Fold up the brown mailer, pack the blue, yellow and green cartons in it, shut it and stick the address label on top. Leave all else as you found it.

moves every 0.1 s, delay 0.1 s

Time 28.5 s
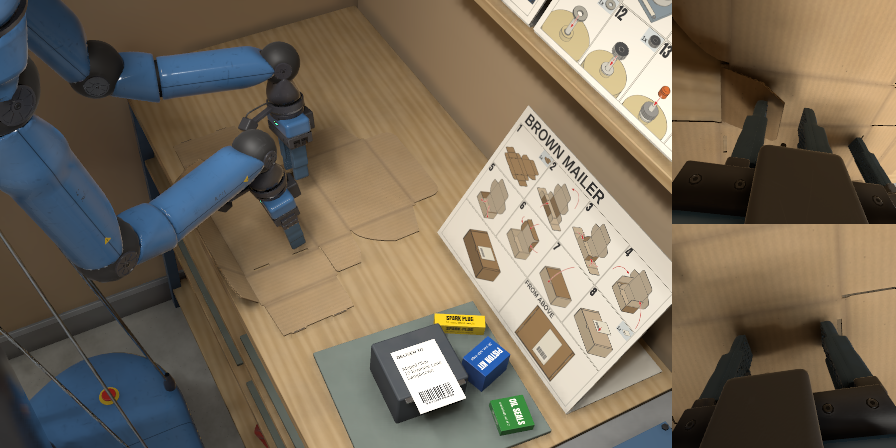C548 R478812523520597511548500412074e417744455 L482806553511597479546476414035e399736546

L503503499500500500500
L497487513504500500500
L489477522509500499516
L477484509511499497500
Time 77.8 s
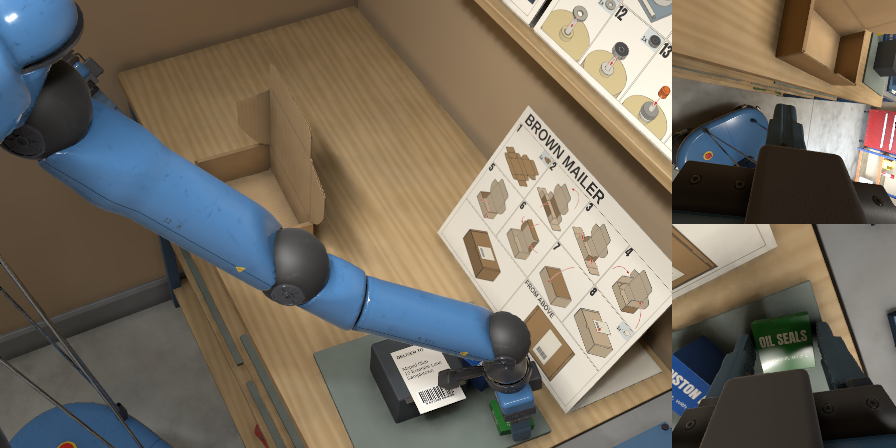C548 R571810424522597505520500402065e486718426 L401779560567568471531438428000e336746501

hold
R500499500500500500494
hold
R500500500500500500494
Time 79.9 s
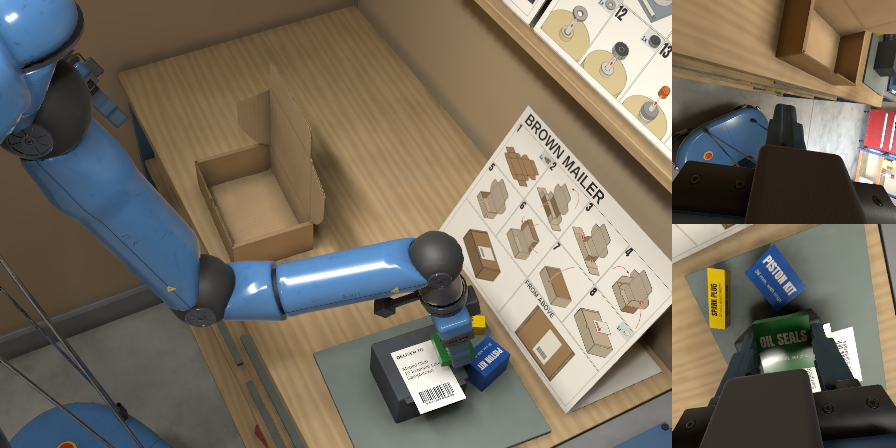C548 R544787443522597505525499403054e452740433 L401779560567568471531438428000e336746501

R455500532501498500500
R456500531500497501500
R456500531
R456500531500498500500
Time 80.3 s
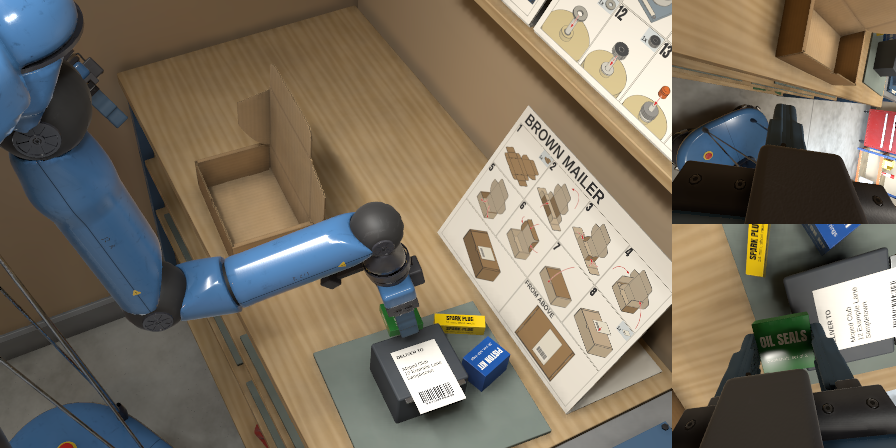C548 R525786456522597506528500404054e436745434 L401779560567568471531438428000e336746501

R456500531501497500500
R456500531
R456500531501498501500
R456500531500497501500
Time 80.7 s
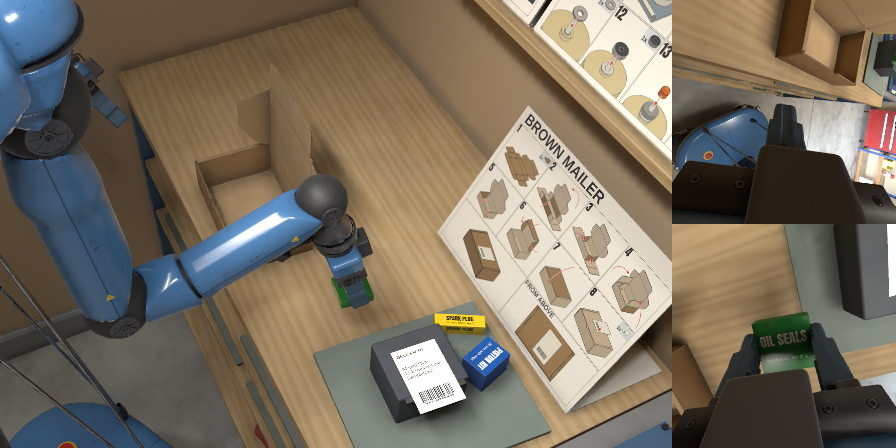C548 R506786470522597507530500405054e423746431 L401779560567568471531438428000e336746501

R456500531
R456500532501498500500
R458500535501498500500
R461501538500498501500
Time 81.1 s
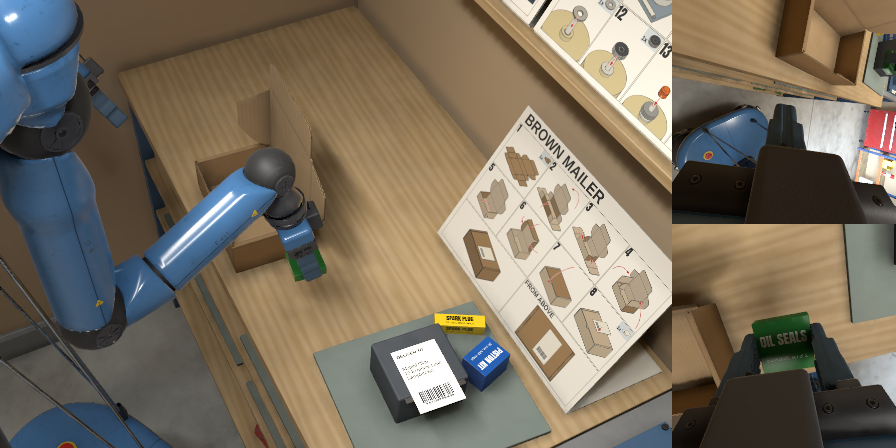C548 R486786484522597507533499406054e416746426 L401779560567568471531438428000e336746501

R468501542500498501500
R474502547501498501500
R479502550
R481503552
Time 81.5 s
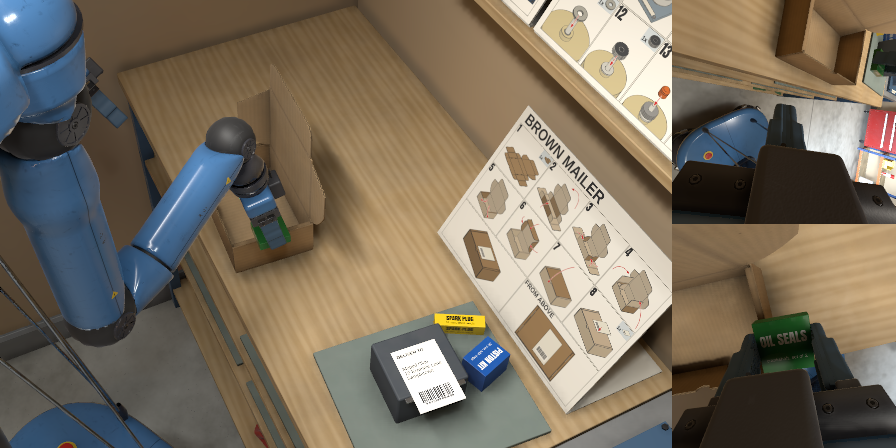C548 R472786502522597508536499407054e420746430 L401779559567568471531438428000e336746501

R482502553500499501500
R482502552
R483503551501499500500
R483507550501499500500
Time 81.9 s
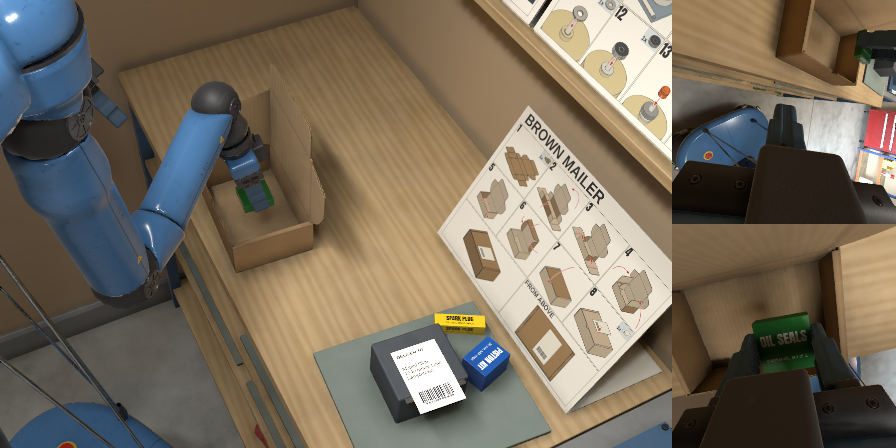C548 R463788527521597508537499407054e426744450 L401779560567568471532438428000e336746501

R486519543
R489532533501499500500
R494540519
R498541507
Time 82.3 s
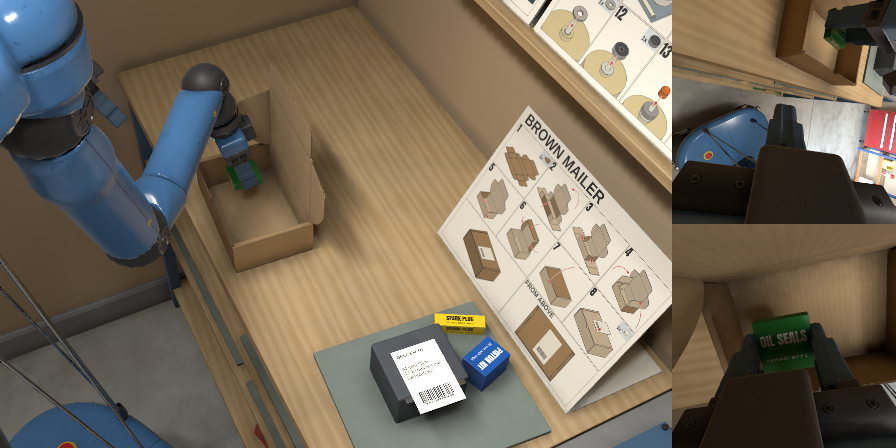C548 R458796542521597508538499407054e427741460 L401779560567568471531438428000e336746501

R500534500
R500524500501500501511
R500512500
R500504500500500500500
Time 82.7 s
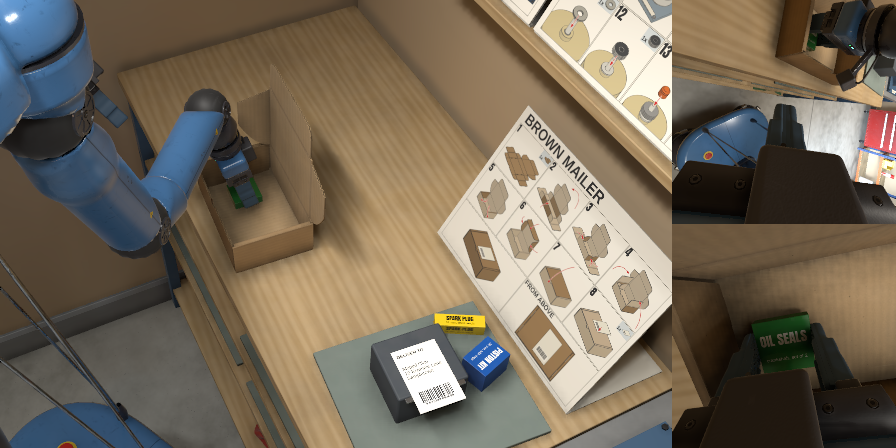C548 R457811544521597509538500407054e427740462 L401779560567568471531438428000e336746501

hold
hold
hold
hold
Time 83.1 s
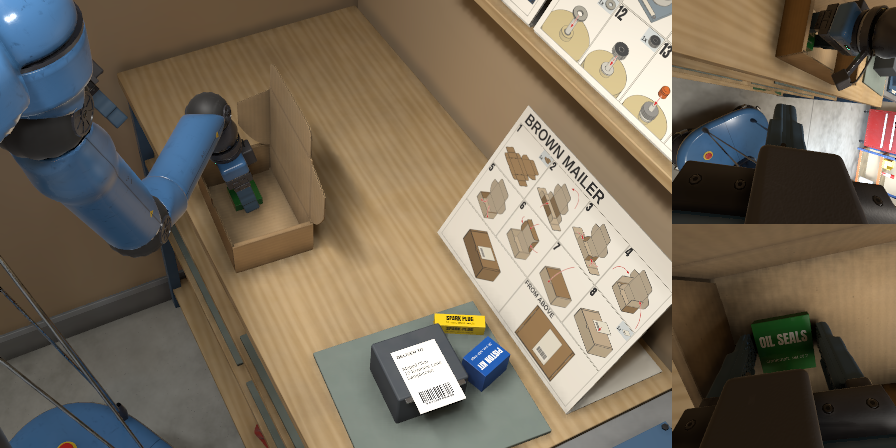C548 R457812544521597509538500407065e427740463 L400779560567568471531438428000e336746501

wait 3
R500499500
R499499500
hold
hold
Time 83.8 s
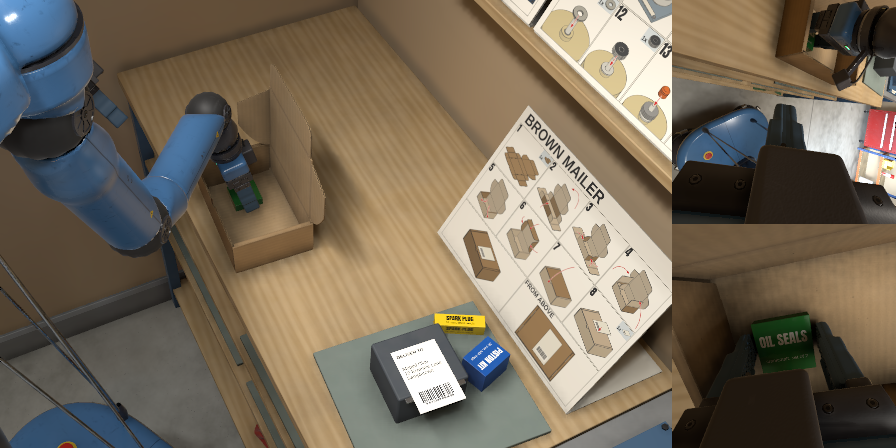C548 R457812544521597509538500407065e427740463 L401779560567568471531438428000e336746501

hold
R500476499
R501453497
R505450487
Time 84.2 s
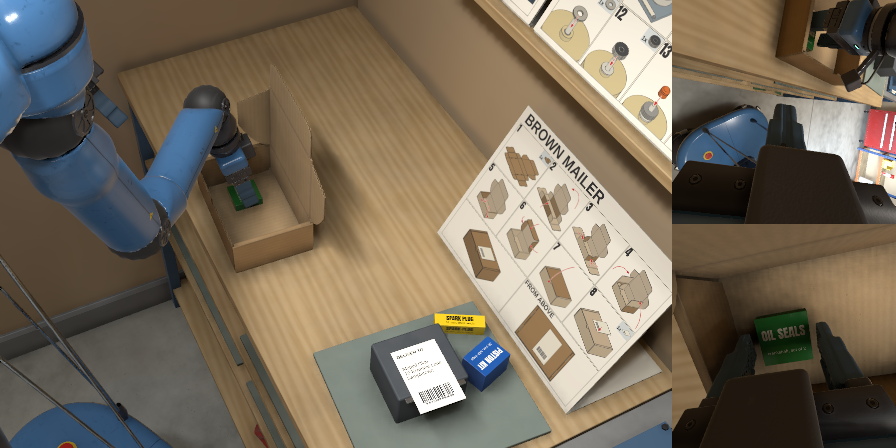C548 R457805544521597509538500408065e427740462 L401779560567568471531438428000e336746501

R509458474
R513473461499501500500
R516487451499502501500
R518495447
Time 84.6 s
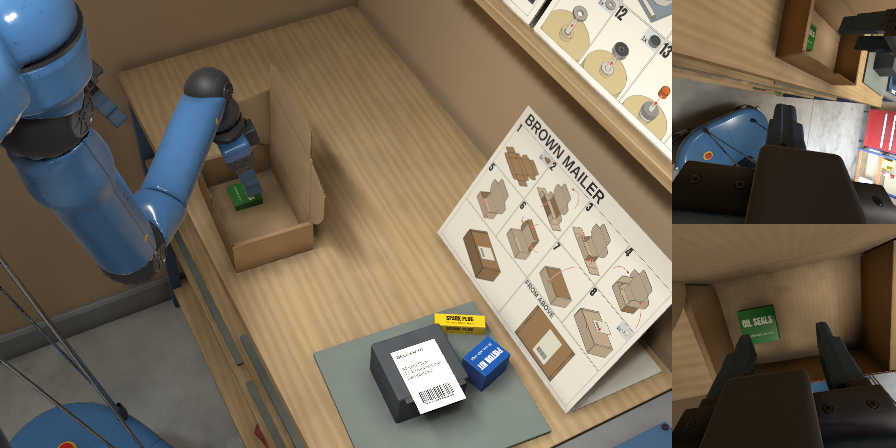C548 R461789531520597509537500407065e426743453 L400779560567568470531438428000e336746501

R519497447500502500500
R518498447
R518498447499502500494
R523498450499502501500
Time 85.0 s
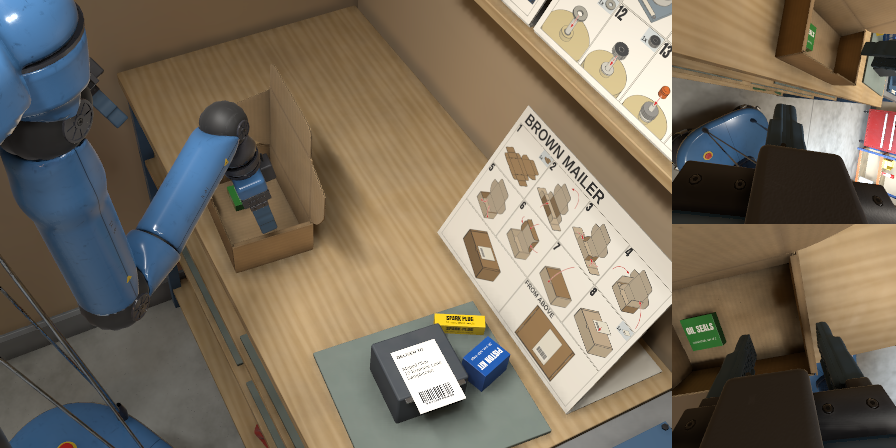C548 R469788508520598509535501406065e423746435 L401779560567568470531438428000e336746501

R529499453499503501500
R538500461499504501500
R546500470499505501494
R551500477499505501500
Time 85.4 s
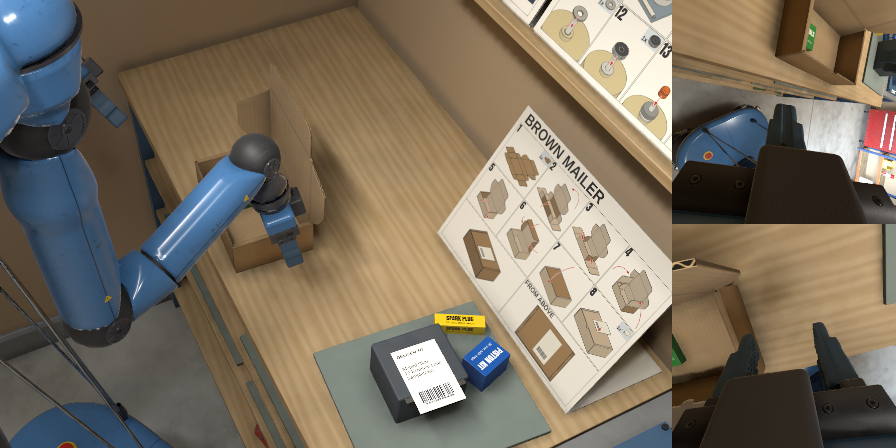C548 R483788490518598507531502405053e418746428 L400779559567568471531438428000e336746501

R553501481498506501494
R553501483498506501500
R553500482499506501500
R553500482499506502500
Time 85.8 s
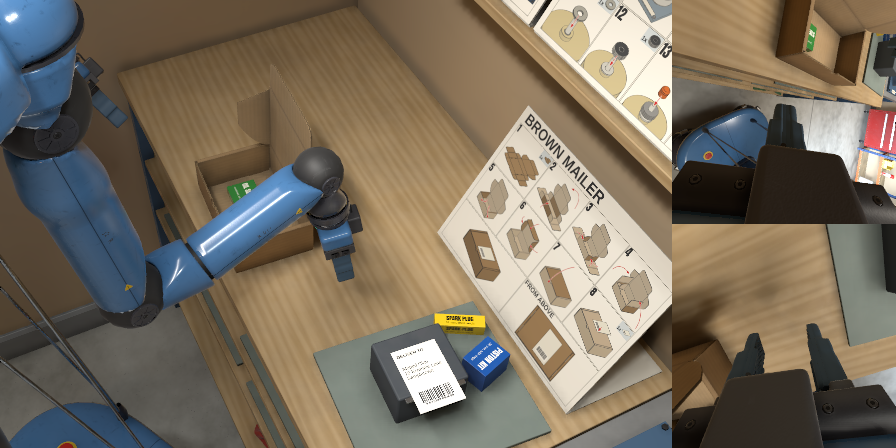C548 R506788481516599505523501403047e428746436 L401779560567568471531438428000e336746501

R553500482499505502500
R554500482499505501500
R554500482499506501500
R553500483500506501500
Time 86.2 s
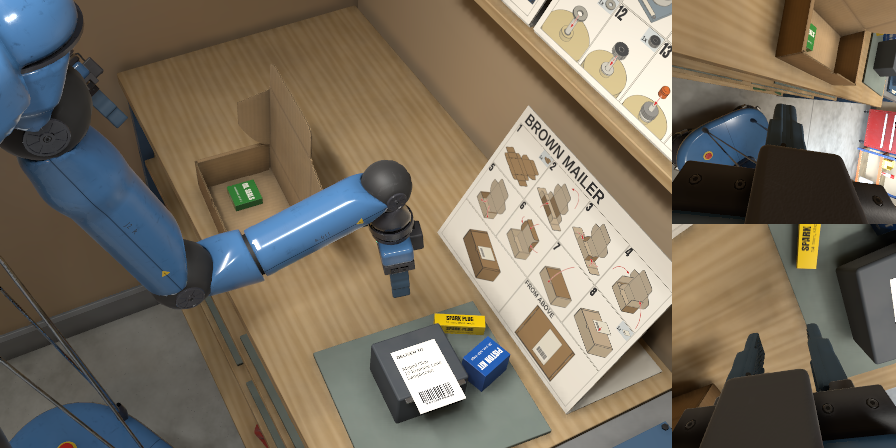C548 R529788473513599502514500401047e446742441 L401779560567568471531438428000e336746501

R552503483500506501500
R546512485499505501500
R536520488499504501500
R520515493
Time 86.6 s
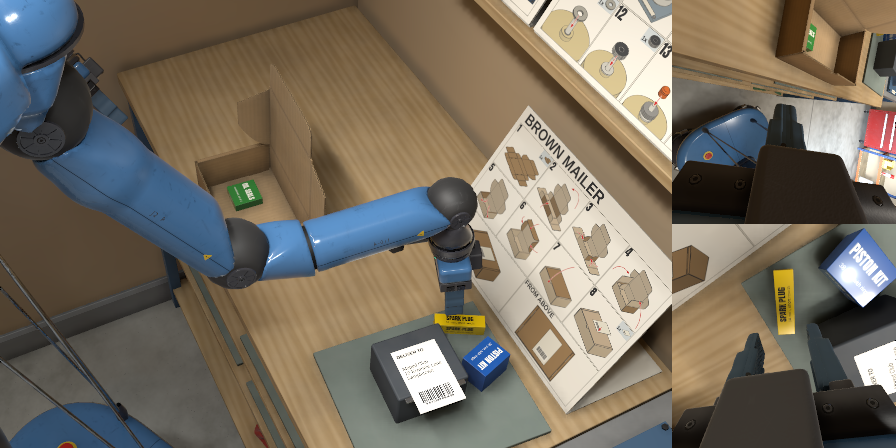C548 R551794466510600501506500400047e469731444 L401779560567568471531438428000e336746501

hold
hold
hold
hold
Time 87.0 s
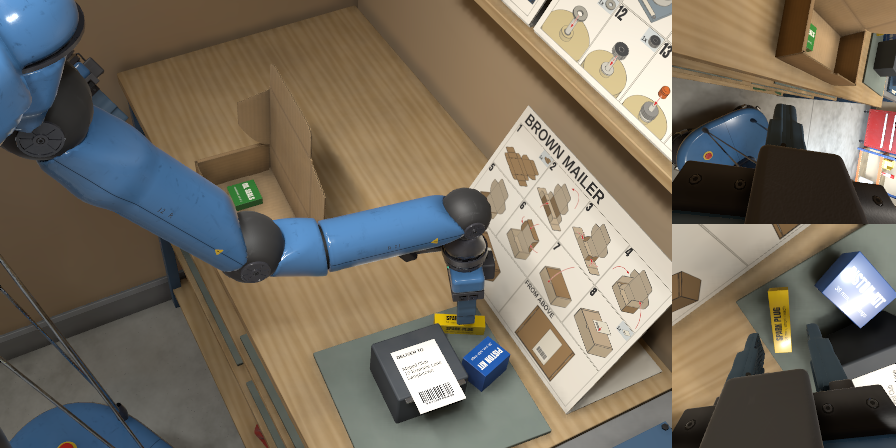C548 R553795465510599501505500400047e470730444 L401779560567568471531438428000e336746501

hold
R501501500
R502501500
R501500500
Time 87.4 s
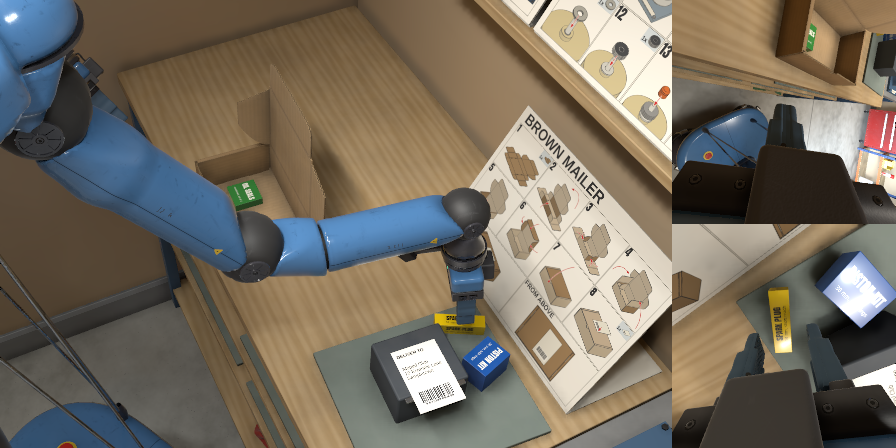C548 R553795466510599501505500400047e470730444 L401779560567568471531438428000e336746501

hold
hold
R500514502500506500500
R501527503500511500500
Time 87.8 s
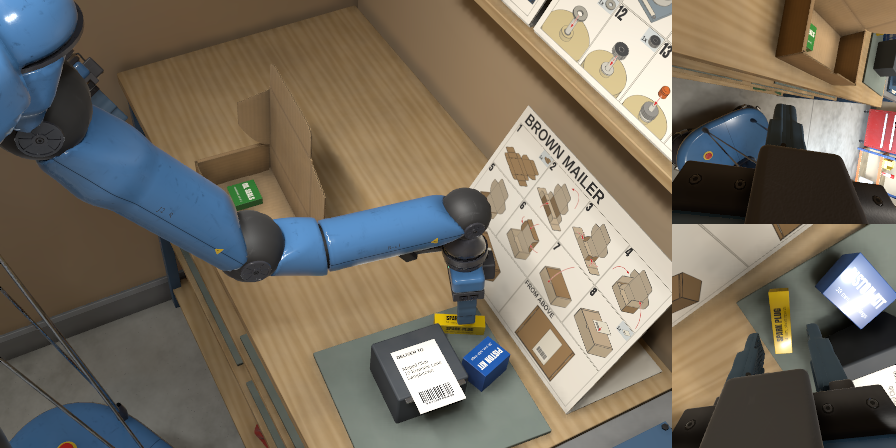C548 R553797466510599500502500400047e471729444 L400779560567568471531438428000e336746501

R502528502500508500500
R502522501
R501517500
R500513500
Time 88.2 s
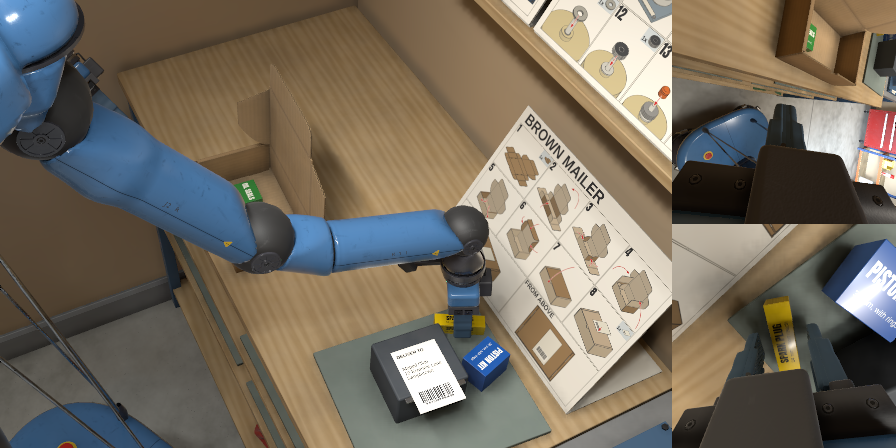C548 R554807466510599499495500400047e474727445 L401779560567568471531438428000e336746501

R499507500
hold
hold
R500500500500500500494
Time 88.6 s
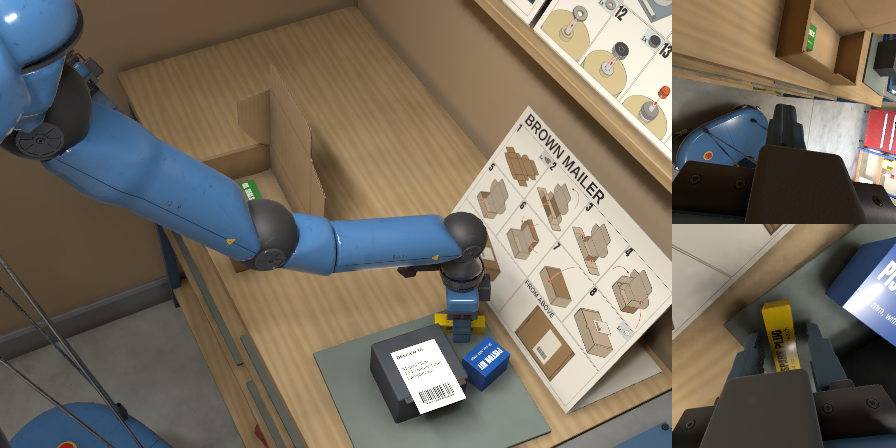C548 R554810467510599499495500400047e475726446 L401779560567568471531438428000e336746501

hold
hold
R500499500500500500494
hold
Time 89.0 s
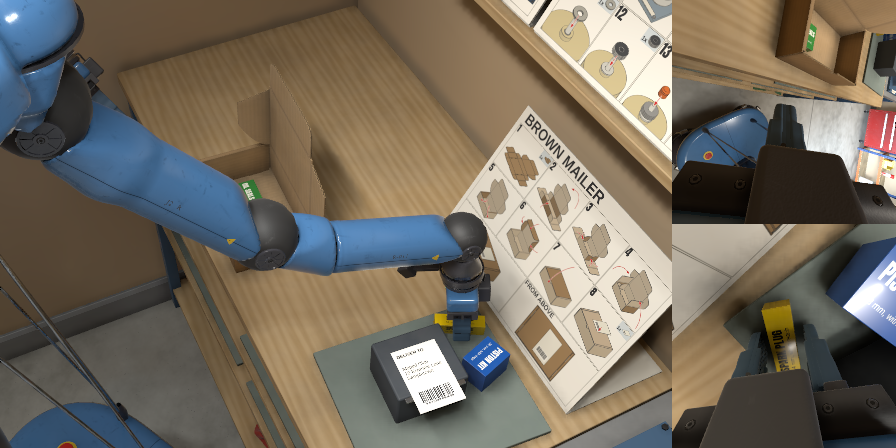C548 R554810467510599499495500400035e475726446 L401779560567568471531438428000e336746501

R500500500500500500494
hold
R500500499500500500494
hold
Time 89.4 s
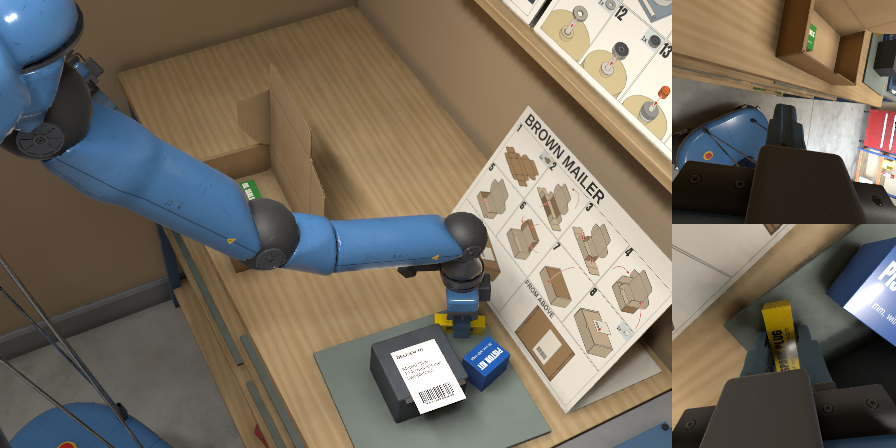C548 R554810467510599499495500400024e475726446 L401779560567568471531438428000e336746501

R500499500500500500494
hold
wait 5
R499499499
hold
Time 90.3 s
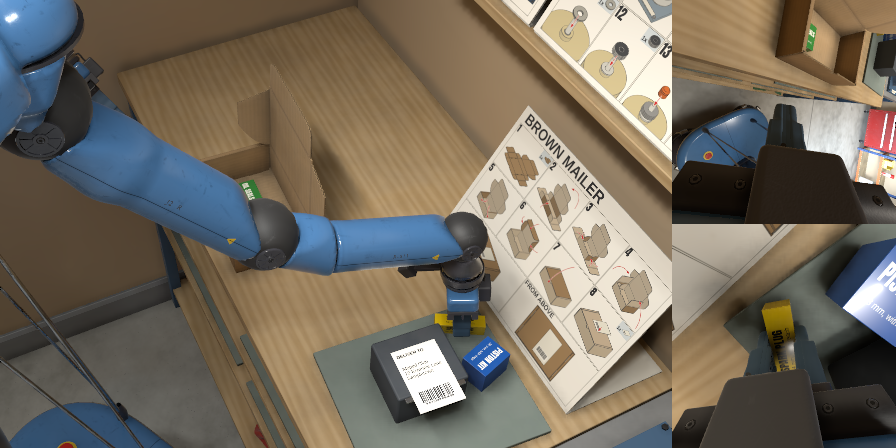C548 R554810467510599499495500400023e475726446 L401779560567568471531438428000e336746501

hold
hold
R500489500
R499476500
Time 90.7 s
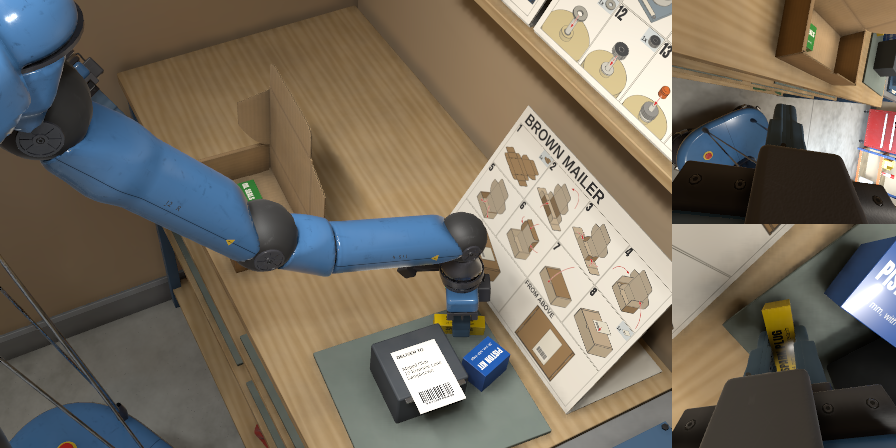C548 R554810466510599499495500400023e475726446 L401779560567568471531438428000e336746501

R497463501
R493455502500499500500
R480459506500497500500
R465470511500495500500
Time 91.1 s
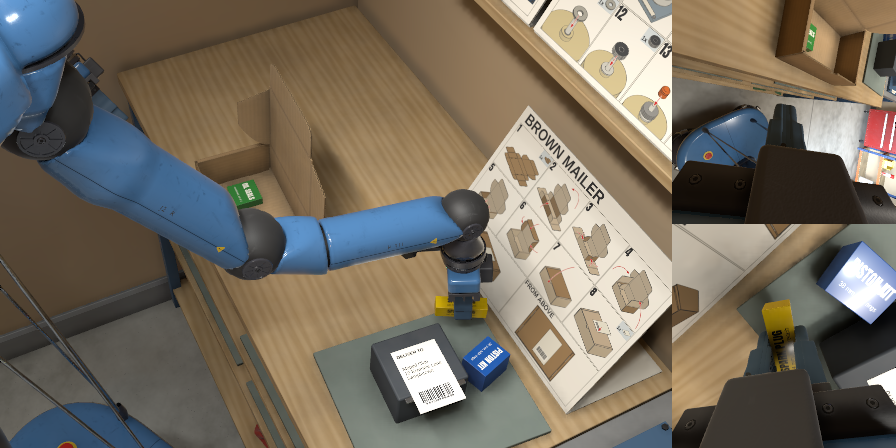C548 R553795467511599500495500400023e470730445 L401779560567568471531438428000e336746501

R455484514500494501500
R451495515500493501500
R449499516500493501500
R448500517500493501500
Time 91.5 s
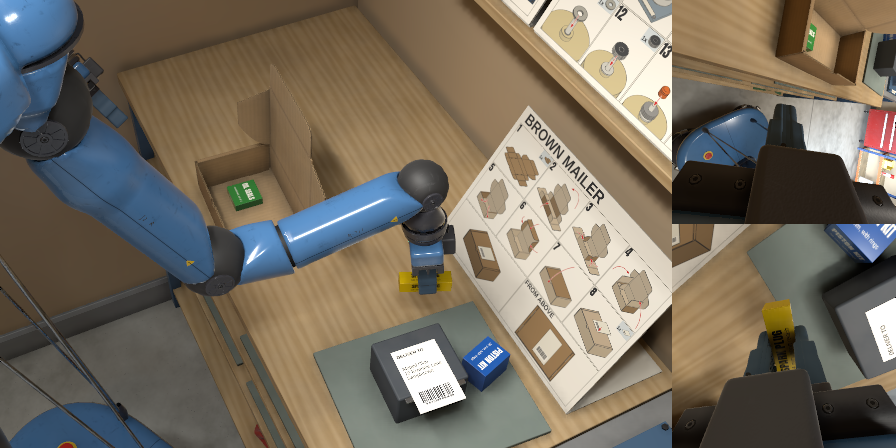C548 R535786472511599501504500400023e454738443 L401779560567568471531438428000e336746501

R448500517500493501500
R449500516500493500500
R449500515500493500500
R449500516500493501500
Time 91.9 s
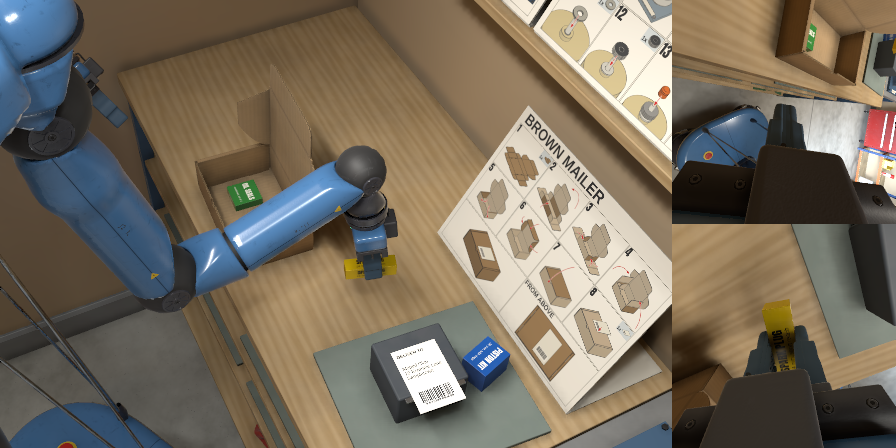C548 R513786480511599502514500401023e438744440 L401779560567568471531438428000e336746501

R449500516500493501500
R449500516500493501500
R450500519500493501500
R454500524500493500500
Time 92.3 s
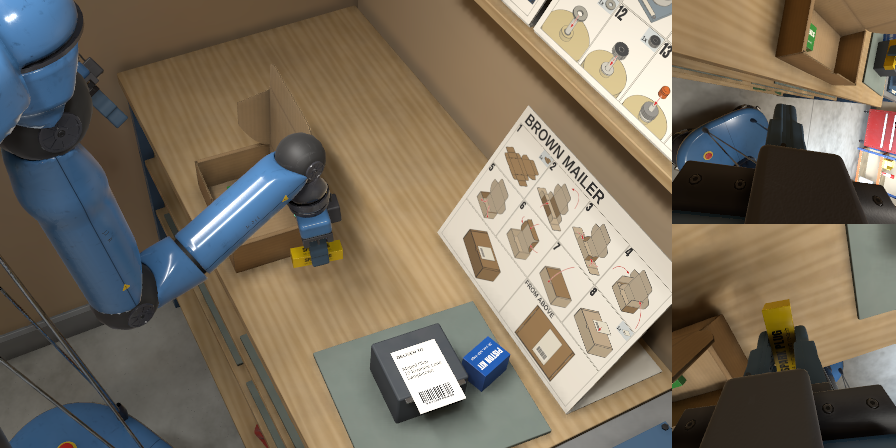C548 R490786487511599502524500403023e425746434 L401779560567568471531438428000e336746501

R460502532501494500500
R467503540501495501500
R475503547500496501500
R481503550500497501500
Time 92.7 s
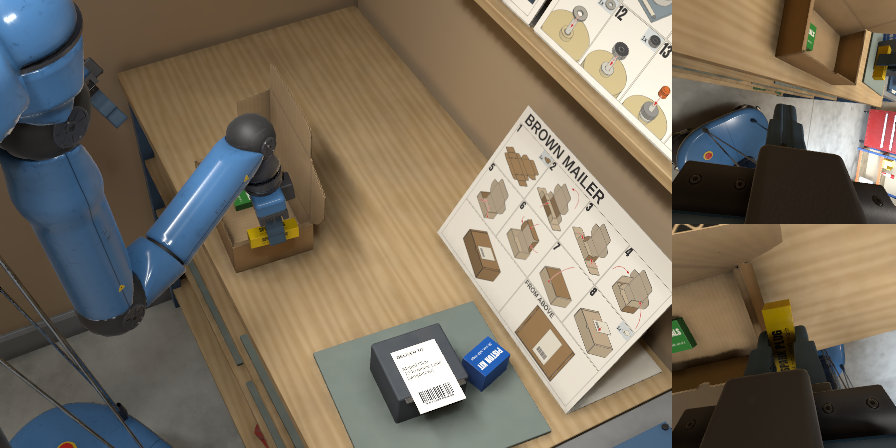C548 R473786500511599503533500406023e423746434 L400779559567568471531438428000e336746501

R484505551501498501500
R485509550501498500500
R487521542500498500500
R490533532501498500500
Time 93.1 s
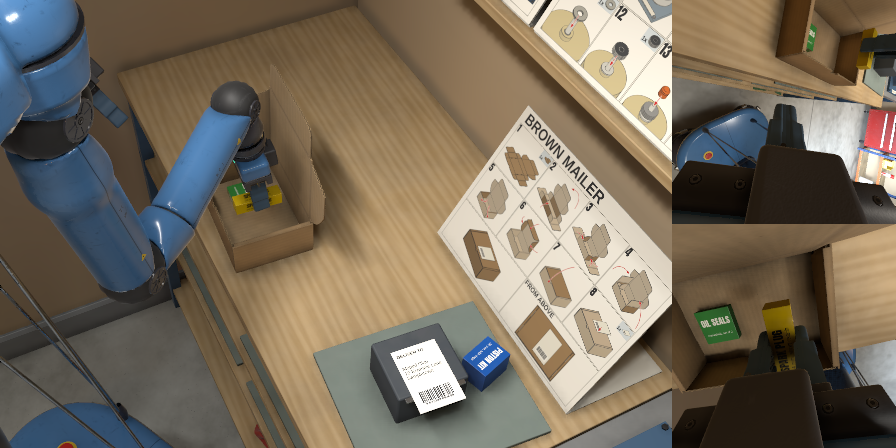C548 R465789521510599503536500407023e428744447 L401779560567568471532438428000e336746501

R495541518
R498541506
R500533501
R500524500500500500510
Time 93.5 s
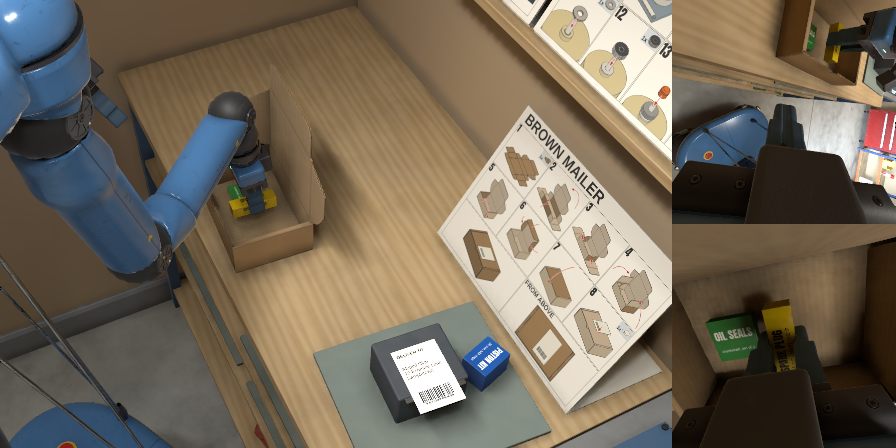C548 R463805530510599504538500407023e429743453 L401779560567568471531438428000e336746501

R500512500
R500503500
hold
hold
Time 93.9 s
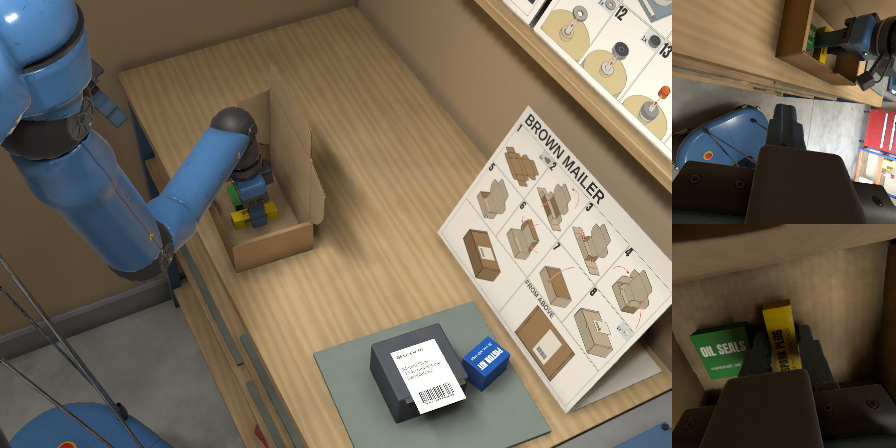C548 R463811530510599504538500407033e429743454 L401779560567568471531438428000e336746501

hold
R500477500
R501454498
R504450488500499500500
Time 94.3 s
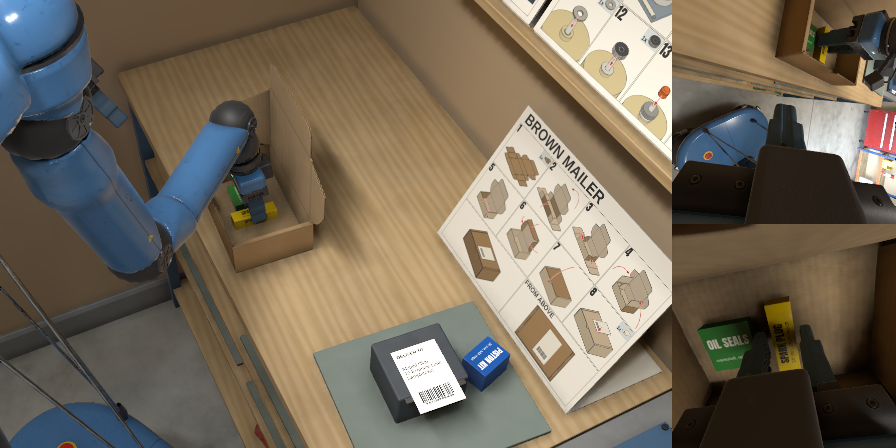C548 R463805530510599504538500408033e429743453 L401779560567568471531438428000e336746501

R507458475
R511472461500499500500
R515485452500498500500
R517494447499498500500
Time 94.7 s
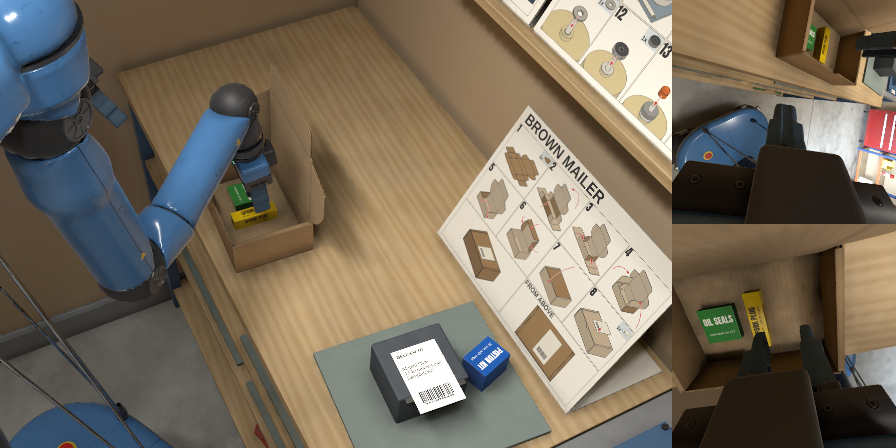C548 R467789518510599505540501408033e427745446 L400779560567568470531438428000e336746501

R518497447499498500537
R522497450499498500500
R528497454499497500500
R536498460499496500500
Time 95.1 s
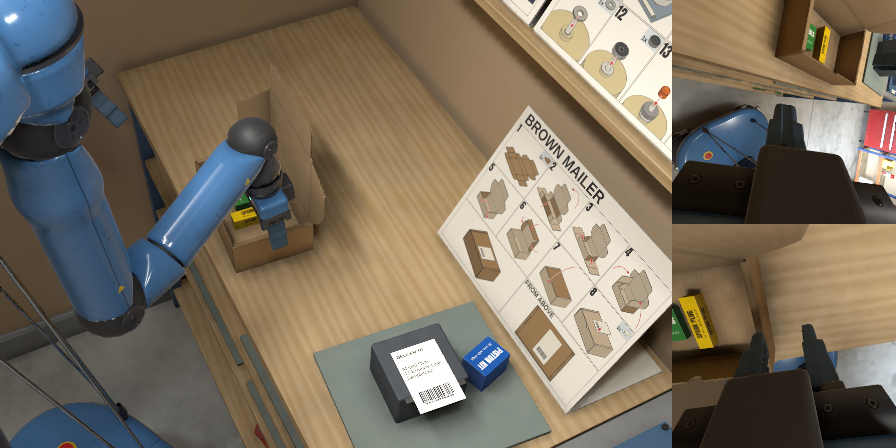C548 R477787493509599505544501410052e421746431 L401779559567568471531438428000e336746501

R543499466500496500500
R547500470500496500500
R549499472499496499500
R549499473499496499500
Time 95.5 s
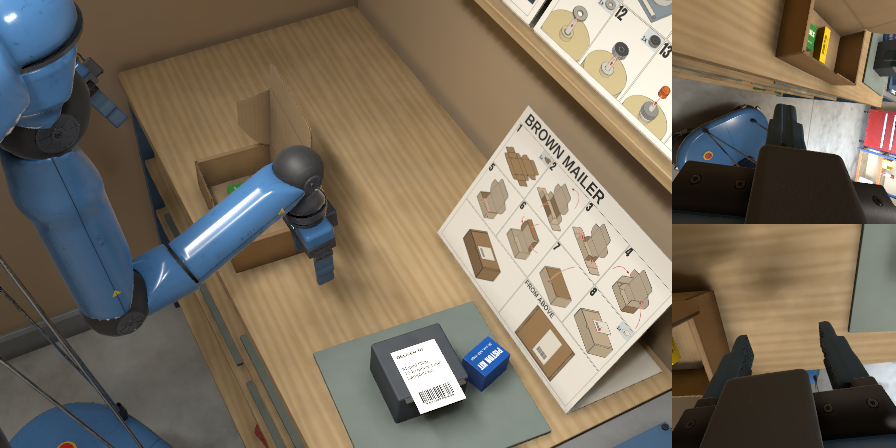C548 R494787481508599506549501413070e424746433 L400779560567568471531438428000e336746501

R549499473499495499500
R549499473499495499500
R549499473500496500500
R549499473500496500500
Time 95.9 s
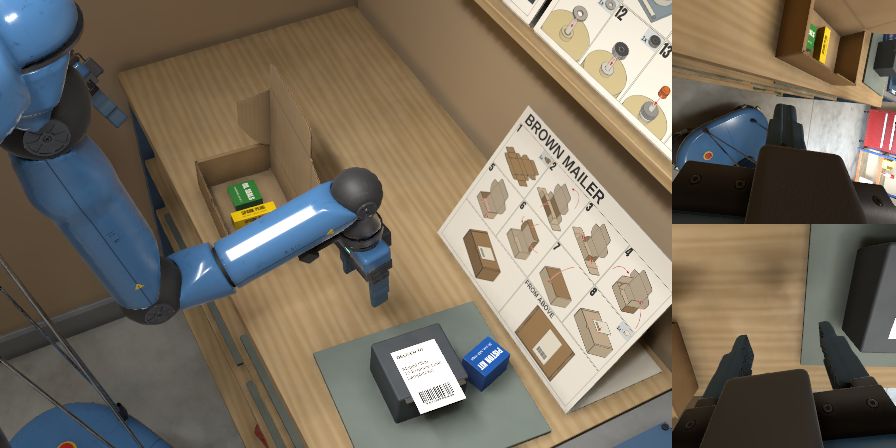C548 R515787470509599506555500416070e435745437 L401779560567568471531438428000e336746501

R549499473500496499500
R549499473499495499500
R549499473499495499500
R548498473500496500500
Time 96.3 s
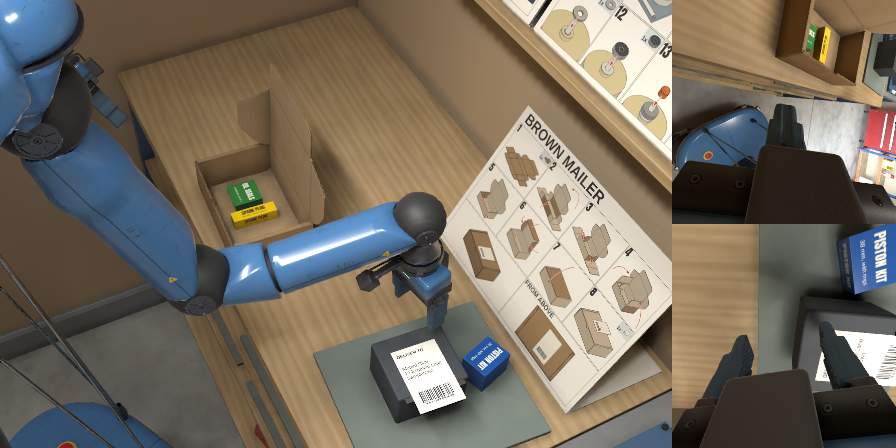C548 R536787458508599507560500420070e452740437 L401779560567568471531438428000e336746501

R548499473500496500500
R546503475500496499500
R540507478500496499500
R524505486
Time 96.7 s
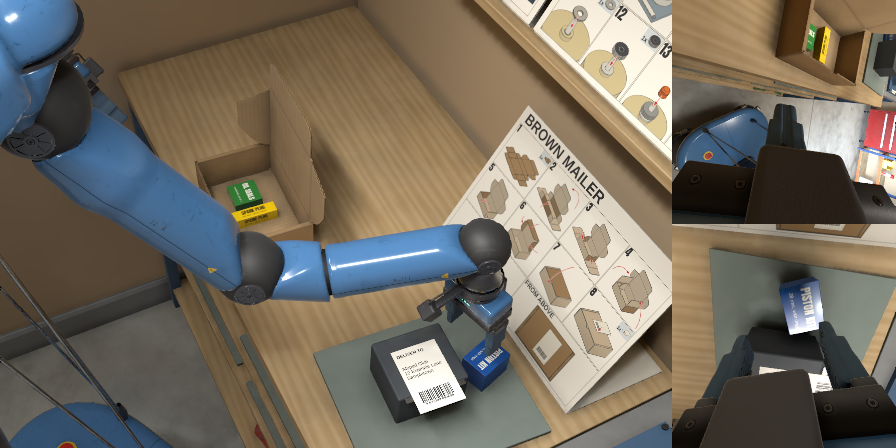C548 R557788447507599508565501424070e471731435 L401779560567568471531438428000e336746501

R508501495
hold
hold
hold
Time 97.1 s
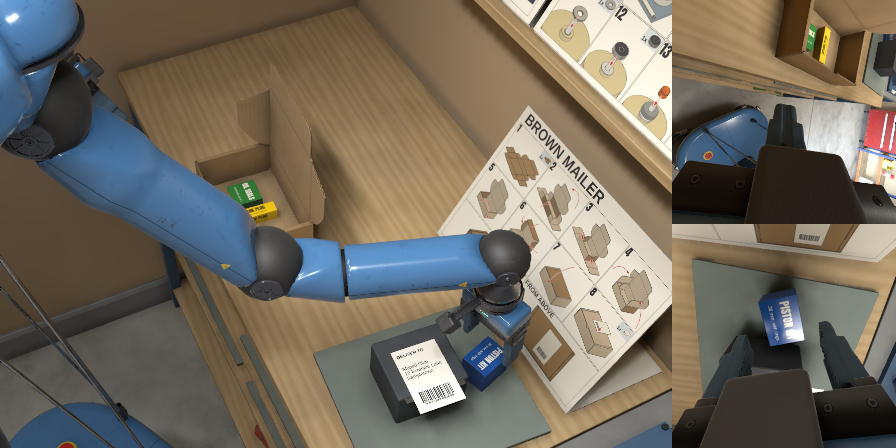C548 R561789444508599508566501425070e477726434 L401779560567568471531438428000e336746501

hold
R501501500
R501501501
hold
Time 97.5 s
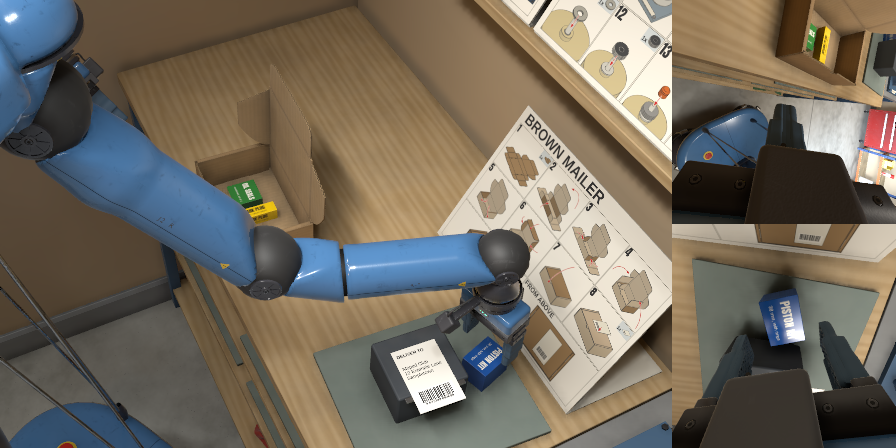C548 R561789444508599507566501425070e477726434 L401779560567568471531438428000e336746501

hold
hold
R501520501500499500500
R502538503500498500500
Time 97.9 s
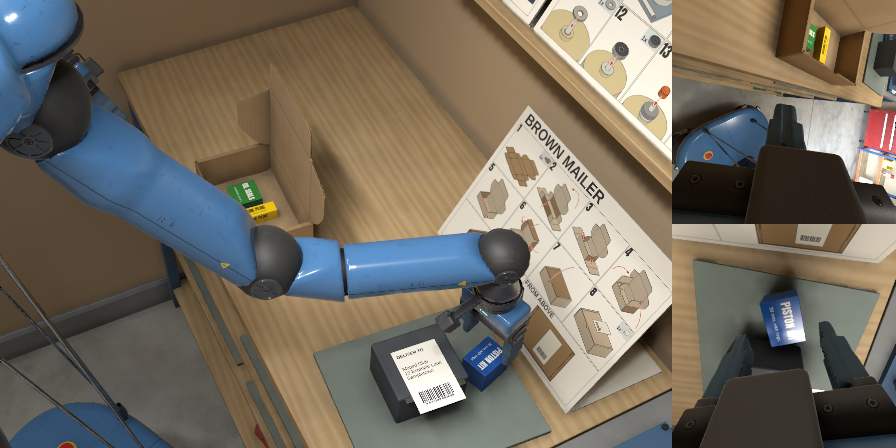C548 R561790445508599507566500425070e477726434 L400779560567568471531438428000e336746501

R501536503
R501524501
R501512500
hold
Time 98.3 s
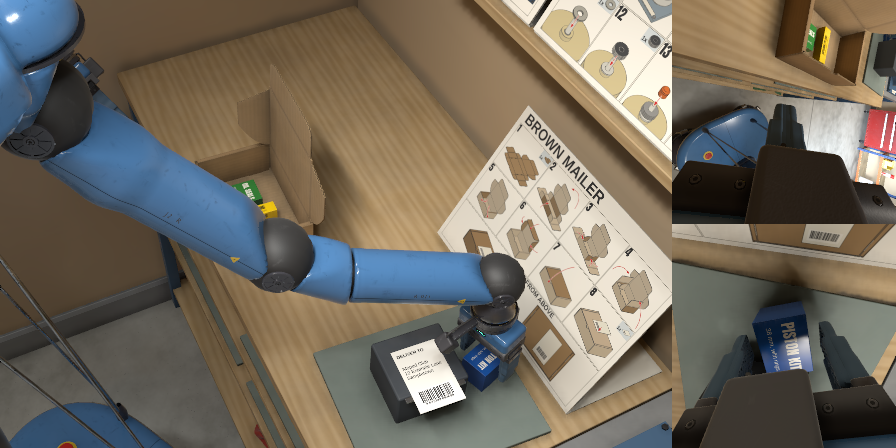C548 R562804446507599508568501426070e480723435 L401779560567568471531438428000e336746501

hold
R499499500500500500494
hold
hold
